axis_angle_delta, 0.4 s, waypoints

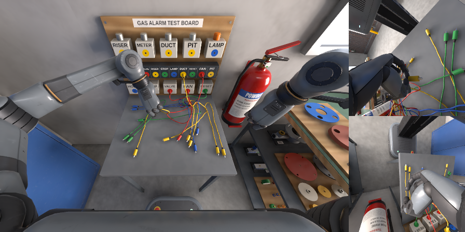R 406 -308 955, 63 -29 -72, -44 63 -64, 7, tips 17 30 107, 25 63 109, 6 44 75, -13 40 67. L 500 82 890, 40 -26 -88, 89 33 31, 0, tips 16 -36 107, 24 -51 109, 6 -45 63, -14 -42 57. Base. Head 0 50. Camera 127 0 1281, 65 0 -76, 0 -100 0

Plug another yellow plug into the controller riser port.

right position: 0.0 0.0 -0.1; rotation: -0.31 0.54 0.78 0.3; gripper: 0.7; thumb: 0.0 -0.1 0.0; index: 0.0 0.0 0.0; middle: 0.0 0.0 -0.1; ring: 0.0 0.0 0.0
left position: 5.0 0.0 2.0; rotation: 0.00 -0.63 -0.77 33.6; gripper: 0.0; thumb: 0.2 -0.6 -0.2; index: -0.1 0.7 -0.5; middle: 0.0 0.0 0.0; ring: 0.0 0.1 0.1
base: 0.0 0.0 0.0
